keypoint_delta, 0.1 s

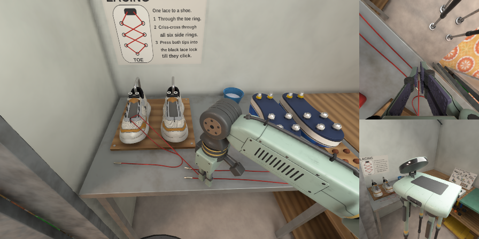R 86 468 257, -1 100 0, -69 -1 -73, 5. Base. Head -17 41. Camera 517, 0 66 75, 100 0 0

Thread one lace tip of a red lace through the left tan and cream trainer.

R505506486498500497503500505 B500500500
